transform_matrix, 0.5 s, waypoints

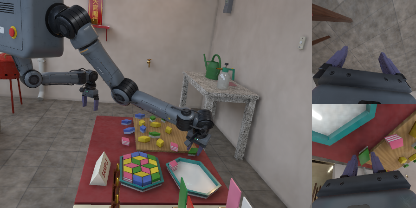R 388 -671 796, 39 26 -88, -12 97 23, 40. L 497 139 763, 0 0 -100, 0 100 0, 94. Base. Camera -658 -1090 1340, 81 51 -30, 56 -82 11
right matrix: -0.914 -0.123 0.386 0.388 -0.020 0.965 0.261 -0.671 -0.405 0.231 -0.885 0.796; gripper: 0.040
left matrix: -1.000 0.000 0.000 0.497 0.000 1.000 0.000 0.139 0.000 0.000 -1.000 0.763; gripper: 0.094
base: 0.000 0.000 0.000

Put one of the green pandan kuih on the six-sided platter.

right matrix: -0.915 -0.124 0.383 0.389 -0.023 0.965 0.260 -0.670 -0.402 0.229 -0.887 0.795; gripper: 0.037
left matrix: -1.000 0.000 0.000 0.497 0.000 1.000 0.000 0.138 0.000 0.000 -1.000 0.763
